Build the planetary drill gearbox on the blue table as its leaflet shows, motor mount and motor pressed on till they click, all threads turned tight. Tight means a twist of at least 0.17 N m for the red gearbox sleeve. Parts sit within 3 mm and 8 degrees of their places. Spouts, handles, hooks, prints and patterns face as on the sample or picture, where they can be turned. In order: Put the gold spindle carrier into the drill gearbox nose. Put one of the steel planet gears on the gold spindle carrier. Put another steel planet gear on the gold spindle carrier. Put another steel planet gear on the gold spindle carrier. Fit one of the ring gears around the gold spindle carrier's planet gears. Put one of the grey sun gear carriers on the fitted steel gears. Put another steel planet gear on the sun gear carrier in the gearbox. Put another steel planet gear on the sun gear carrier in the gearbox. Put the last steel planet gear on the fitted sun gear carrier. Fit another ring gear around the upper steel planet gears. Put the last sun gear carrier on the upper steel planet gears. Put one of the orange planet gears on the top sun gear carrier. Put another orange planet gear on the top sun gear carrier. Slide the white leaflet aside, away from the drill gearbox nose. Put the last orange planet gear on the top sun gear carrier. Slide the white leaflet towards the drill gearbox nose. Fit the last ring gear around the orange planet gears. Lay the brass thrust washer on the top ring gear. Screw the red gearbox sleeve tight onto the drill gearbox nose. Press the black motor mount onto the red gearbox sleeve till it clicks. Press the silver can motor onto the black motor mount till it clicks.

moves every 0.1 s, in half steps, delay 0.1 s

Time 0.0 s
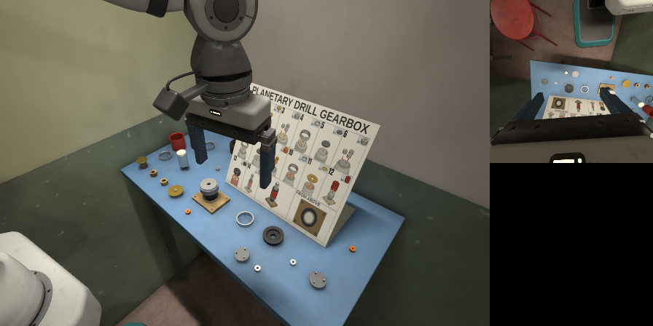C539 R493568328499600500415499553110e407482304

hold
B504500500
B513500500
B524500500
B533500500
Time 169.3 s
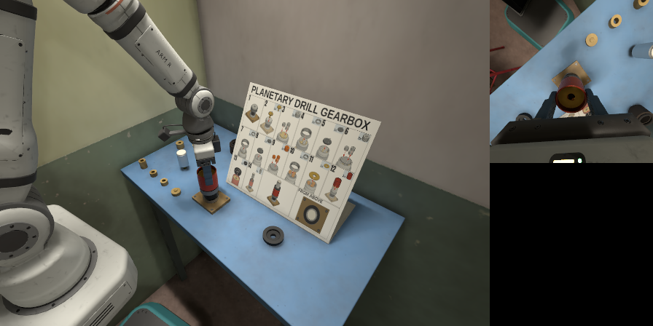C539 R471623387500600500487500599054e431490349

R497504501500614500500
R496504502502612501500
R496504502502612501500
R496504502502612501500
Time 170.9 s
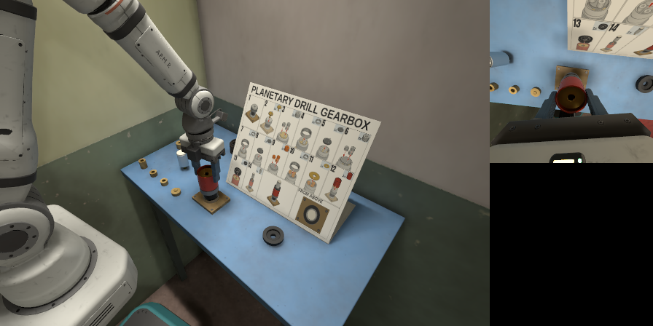C539 R471623387500600500585500447054e431490349

hold
R500500500500500500510
hold
hold
hold
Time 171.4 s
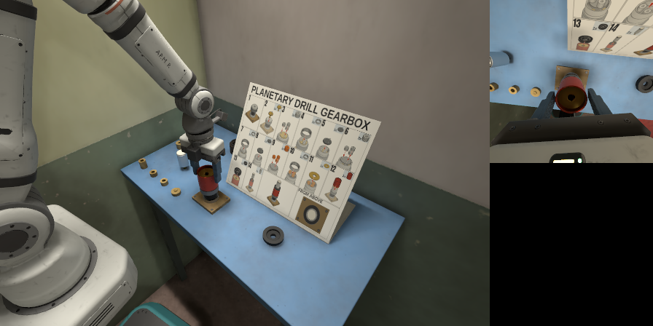C539 R471624387500600500585500447064e431490349

R500500500500498500500
R499502502500480500500
R499502502500456500500
R499502502500426500500
R500500500500402500500
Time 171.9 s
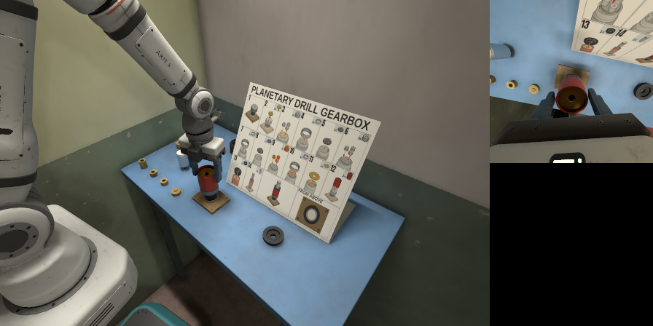C539 R471624388500600500592500461064e431490349

R498500499500392500500
R498500499500388500500
R500500500500388500500
R500500500500388500500
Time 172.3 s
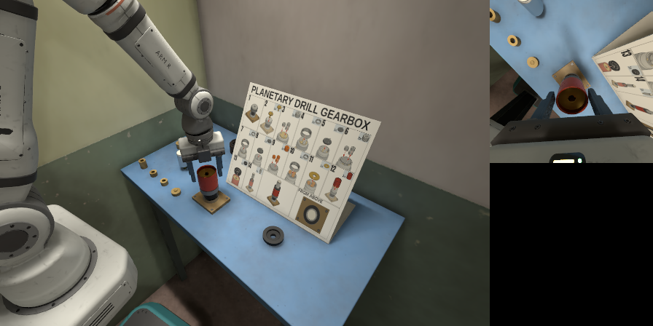C539 R471624388500600500594500535064e431490349

R500500500500388500500
R500500500500388500500
R500500500500388500500
R500500500500388500500
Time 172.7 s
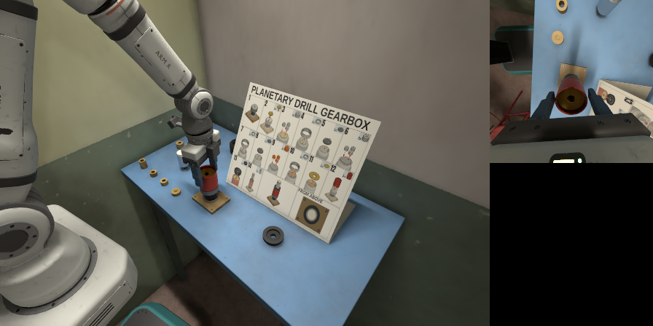C539 R471624388500600500538500592064e431490349

R500500500500386500500
R500498500498386499500
R500500500498388499500
R500500500500388500500
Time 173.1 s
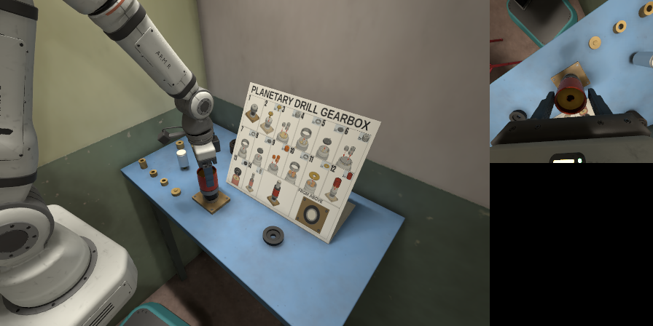C539 R471624388500600500458500591064e431490349

R501500498500388500500
R501498498500388500500
R500500500500388500500
R500500500500388500500
